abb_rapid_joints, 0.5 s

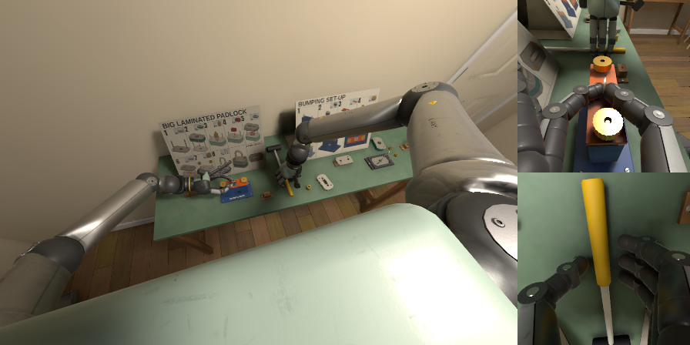R joints 81 46 -120 100 -51 -12 54, 464 -259 872, 4 5 -100, 4 100 5, 32, tips 0 -26 145, 23 23 147, 0 24 147, -23 24 147. L joints 39 34 -67 73 -46 39 106, 484 -3 952, -11 -97 -23, -99 12 -3, 0, tips 0 8 144, 23 -89 140, 0 -5 146, -23 -83 143. Torso joints 888. Base. Head -16 58. Camera 121 -20 1599, 50 -15 -85, -28 -96 0
T_ROB_R: MoveAbsJ [81.1,46.2,-120.1,100.5,-51.1,-12.2,53.8], vmax, fine, tool0;
T_ROB_R: g_MoveTo 32.1;
T_ROB_R: Set_thumb [0.0,-26.1,145.3];
T_ROB_R: Set_index [23.0,23.3,146.6];
T_ROB_R: Set_middle [0.0,23.7,146.5];
T_ROB_R: Set_ring [-23.0,23.5,146.9];
T_ROB_L: MoveAbsJ [39.5,34.2,-66.6,73.2,-45.6,39.2,105.7], vmax, fine, tool0;
T_ROB_L: g_MoveTo 0.0;
T_ROB_L: Set_thumb [0.0,7.7,143.8];
T_ROB_L: Set_index [23.0,-88.9,140.1];
T_ROB_L: Set_middle [0.0,-5.4,145.9];
T_ROB_L: Set_ring [-23.0,-83.4,143.4];
Set_torso [887.5];
Set_base [0.0,0.0,0.0];
Set_head [-16.4,58.5];

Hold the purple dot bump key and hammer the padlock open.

T_ROB_R: MoveAbsJ [82.2,47.0,-119.5,102.1,-52.6,-12.1,54.5], vmax, fine, tool0;
T_ROB_R: g_MoveTo 32.4;
T_ROB_R: Set_thumb [0.0,-25.8,145.3];
T_ROB_R: Set_index [23.0,23.2,146.8];
T_ROB_R: Set_middle [0.0,23.4,146.5];
T_ROB_R: Set_ring [-23.0,22.9,146.8];
T_ROB_L: MoveAbsJ [39.5,34.2,-66.6,73.2,-45.7,39.3,105.6], vmax, fine, tool0;
T_ROB_L: Set_thumb [0.0,-11.6,132.8];
T_ROB_L: Set_index [23.0,-89.7,139.9];
T_ROB_L: Set_middle [0.0,26.1,125.1];
T_ROB_L: Set_ring [-23.0,-87.8,140.0];
Set_base [0.1,0.0,0.0];
Set_head [-16.2,58.4];
